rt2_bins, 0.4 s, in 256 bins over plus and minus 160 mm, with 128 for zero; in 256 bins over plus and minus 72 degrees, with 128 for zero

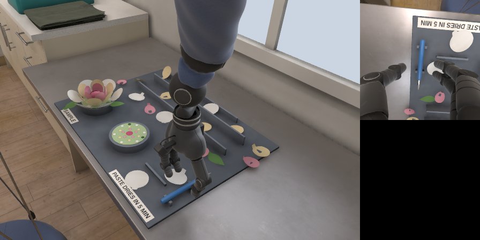R 317 -651 70, 0 -1 -100, 33 94 0, 66, tips 0 -46 177, 15 43 178, -15 43 178. Base. Camera -132 -900 634, 69 41 -60, 53 -85 3

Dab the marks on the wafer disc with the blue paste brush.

0 126 127 123 128 128 128 185 128 134 127 128 123 128 128 123 128 128 128 128
